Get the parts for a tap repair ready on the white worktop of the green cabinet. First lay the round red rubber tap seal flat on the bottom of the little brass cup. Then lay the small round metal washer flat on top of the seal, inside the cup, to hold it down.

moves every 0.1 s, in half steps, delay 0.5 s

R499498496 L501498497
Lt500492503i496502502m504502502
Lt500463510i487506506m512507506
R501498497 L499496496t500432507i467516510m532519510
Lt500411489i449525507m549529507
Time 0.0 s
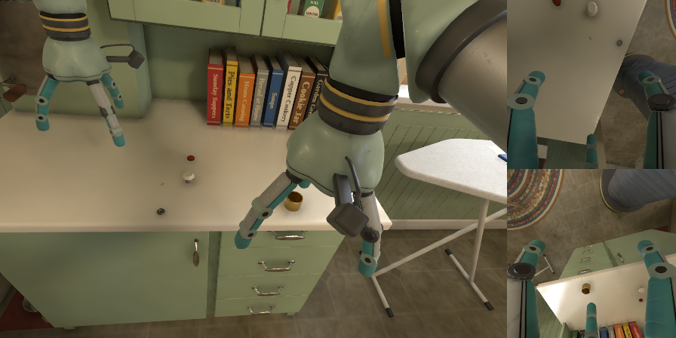C539 R526563302500600500422500563142t500418647i571541647m429541647e542519235 L435572361500600500577500436142t500582647i571459647m429459647e368530347

Lt500425476i460520504m538523504
Lt500457479i477511500
hold
Lt500495496i492505498m508504498
Lt500505503i489508490m512506490
Lt500515509i490509473m508504473
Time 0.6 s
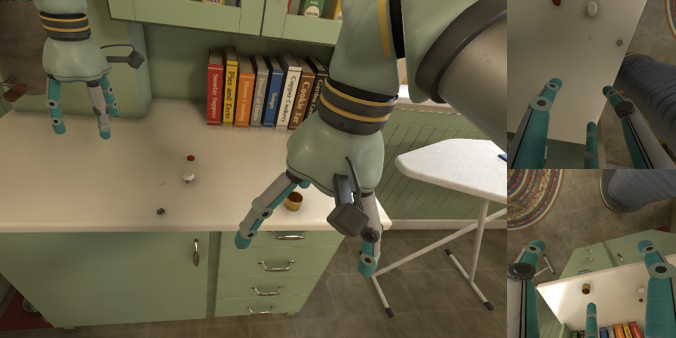C539 R526563302500600500422500563142t500418647i571541647m429541647e542519235 L435572361500600500577500436058t500513655i541473656m458476657e368530347

Lt500528514i502503459m501500459
Lt500521509i509498466m492495464
Lt500521509
Lt500511504i502497489m498497492
Lt500505501i502498495m498498497
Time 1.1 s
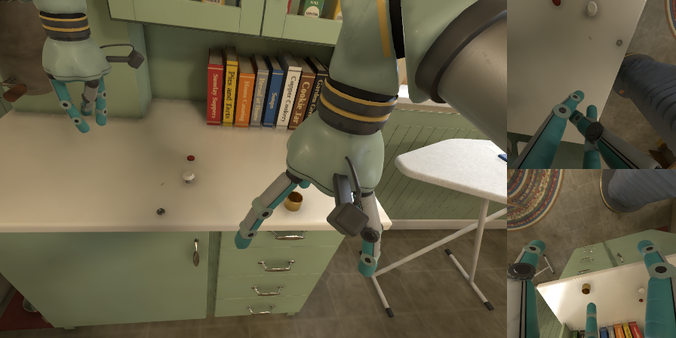C539 R526563302500600500422500563142t500418647i571541647m429541647e542519235 L435572361500600500577500436031t500470633i515486656m483491656e368530347

Lm499499498
L509498496502498499500i501499499
L524502496504496495500
L551508497503492491500
L578514498505490489500
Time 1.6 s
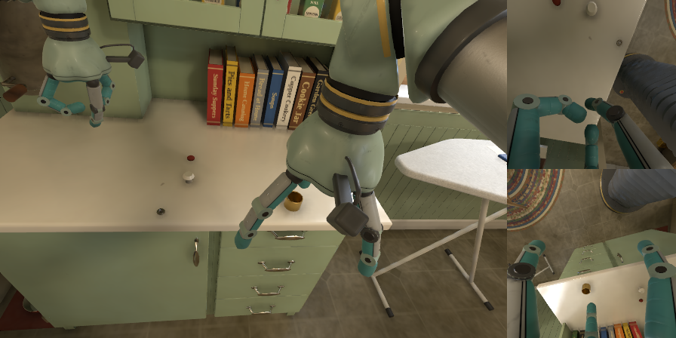C539 R526563302500600500422500563142t500418647i571541647m429541647e542519235 L435572361500600500577500436009t500498646i515492611m485491610e368530347

L602518497504488488500
L618520496506488487500
L622522496507488486500
L622522496507488486500
L619522495506486484500
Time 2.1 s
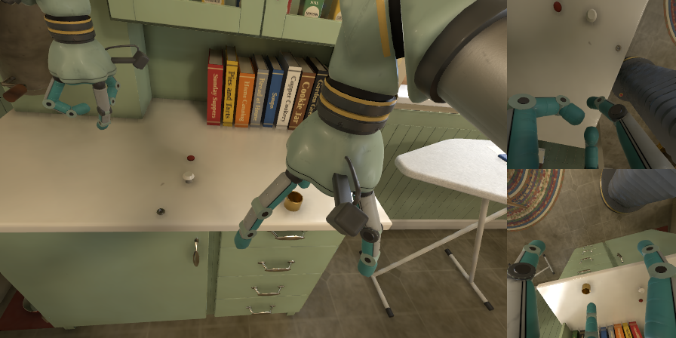C539 R526563302500600500422500563142t500418647i571541647m429541647e542519235 L439573361503600502579499438010t500500647i516490608m484490608e370531348

L620522497508486483500
L619526498508486483500
L620528497508486483500
L618530496508486483500
L618530496508486483500
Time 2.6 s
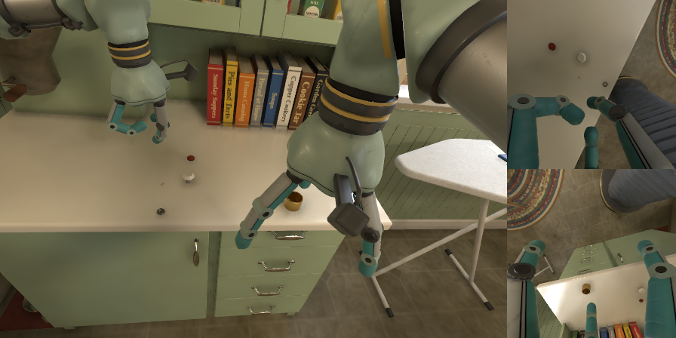C539 R527563302500600500422500563142t500418647i571541647m429541647e542519235 L463577361511599506583494445010t500500647i516490608m484490608e390535350

L616534497508486483500e595542470
L616536497506488484500e600546462
L614542498507488486500
L611542498507488486500
L602544497507488486500
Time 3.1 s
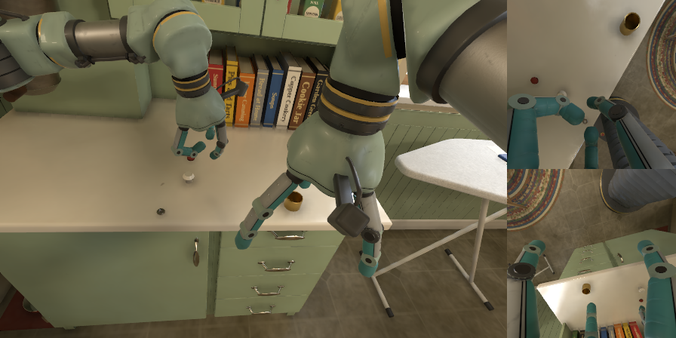C539 R527563302500600500422500563142t500418647i571541647m429541647e542519235 L494584361523596513588485455010t500500647i516490608m484490608e411542348

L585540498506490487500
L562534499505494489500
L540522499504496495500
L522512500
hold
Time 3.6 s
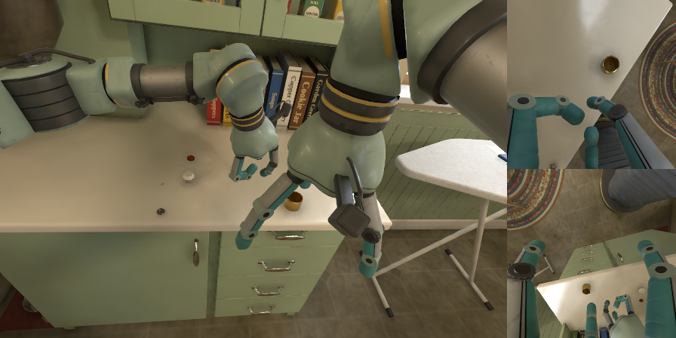C539 R527563302500600500422500563142t500418647i571541647m429541647e542519235 L522594360533592520590476464010t500500647i516490608m484490608e433550339

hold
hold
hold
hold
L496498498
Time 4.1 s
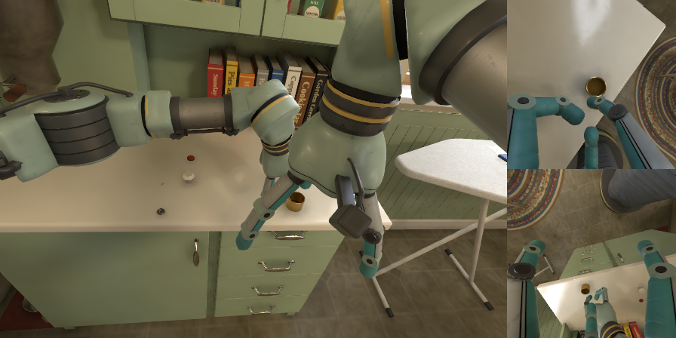C539 R527563302500600500422500563142t500418647i571541647m429541647e542519235 L537601360537590524590472468010t500500647i516490608m484490608e447555330

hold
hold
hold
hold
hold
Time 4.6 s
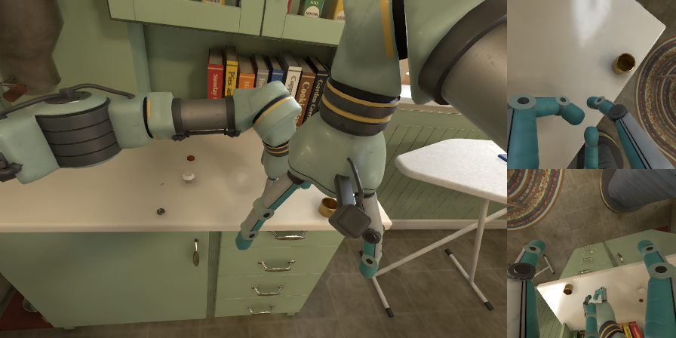C539 R527563302500600500422500563142t500418647i571541647m429541647e542519235 L538601361537590525590472468010t500500647i516490608m484490608e447555329

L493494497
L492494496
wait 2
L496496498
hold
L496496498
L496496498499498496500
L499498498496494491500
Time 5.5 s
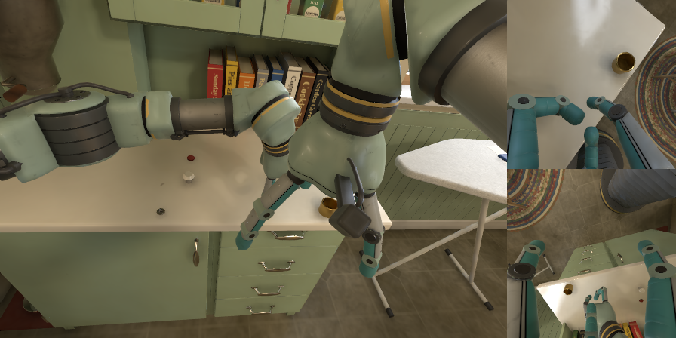C539 R527563302500600500422500563142t500418647i571541647m429541647e542519235 L537601360537590525590472468010t500500647i516490608m484490608e446555330

L502500499493488486500
L508502497489484481500
L514504493489482476500
L522504493488482472500
L529506493487480470500
L533506492486478471500
L537510490486476471500
L535508491486476468500
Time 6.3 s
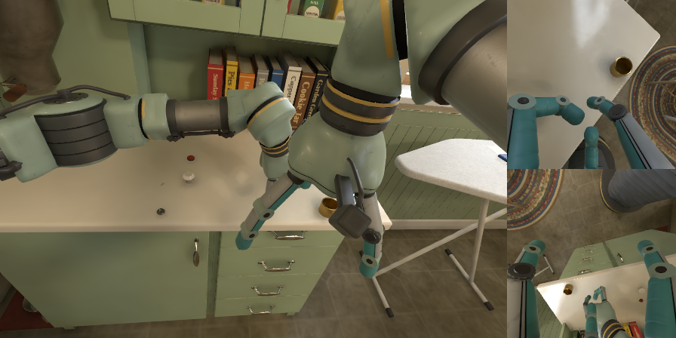C539 R527563302500600500422500563142t500418647i571541647m429541647e542519235 L538601360542587524590463475010t500500647i516490608m484490608e444558332

L532508491486478468500
L528506491487480470500
L523504492487480473500
L517502493488480474500e500526493
L511502495489482476500e496520498
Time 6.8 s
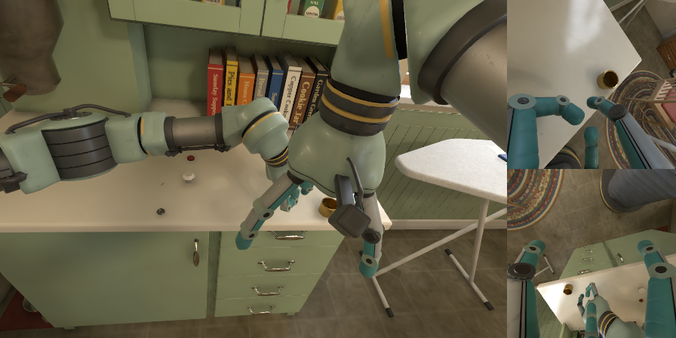C539 R527563302500600500422500563142t500418647i571541647m429541647e542519235 L546603359557579523582442494010t500500647i516490608m484490608e443566332

L507500496492486481500e497512499
L502500496494492487500e499510498
L501498497498496494500
hold
hold
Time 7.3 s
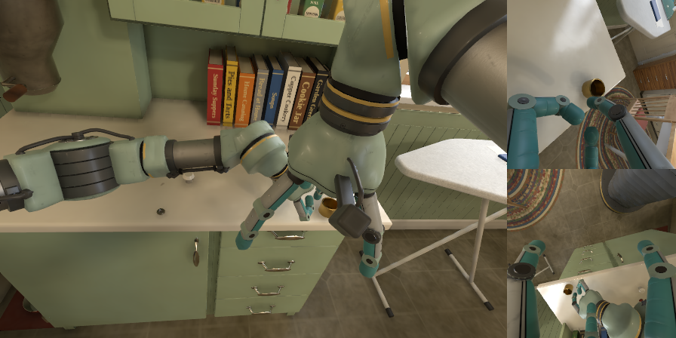C539 R527563302500600500422500563142t500418647i571541647m429541647e542519235 L554605357570567526566426515010t500500647i516490608m484490608e443575330

hold
hold
hold
hold
L503498501
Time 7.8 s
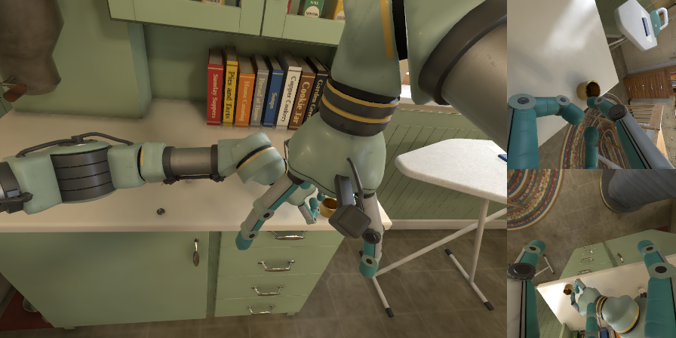C539 R527563302500600500422500563142t500418647i571541647m429541647e542519235 L555605357574561528557421522010t500500647i516490608m484490608e442577331

L512500504498500501500
L529502507498500504500
L539508508
L536520507498500504500
L525530505
L511530502499500503500
L499528498
L493520497
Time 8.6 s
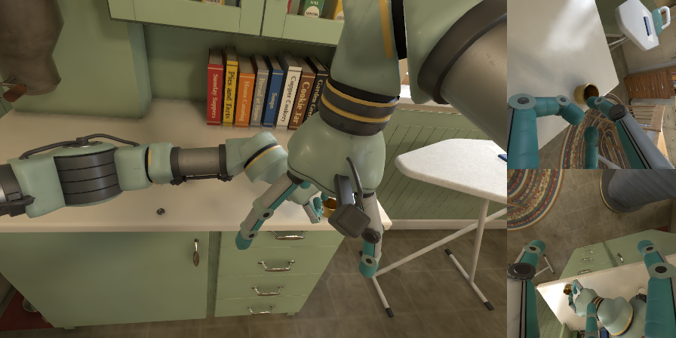C539 R527563302500600500422500563142t500418647i571541647m429541647e542519235 L559606358573563528558422523010t500500647i516490608m484490608e445575328

L492512498
L493504497
hold
hold
hold
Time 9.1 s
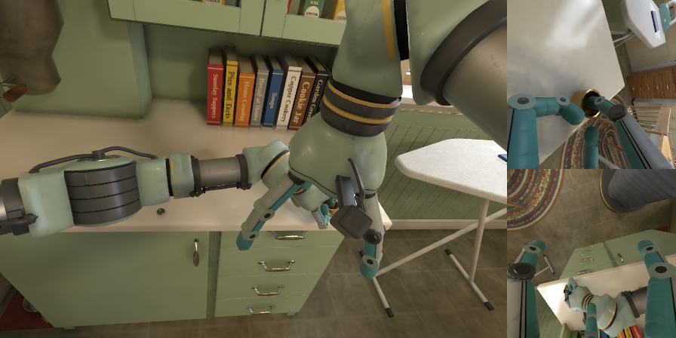C539 R527563302500600500422500563142t500418647i571541647m429541647e542519235 L564613359571565527560424523010t500500647i516490608m484490608e456572318

hold
hold
L491494497
L489494495
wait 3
L486496497
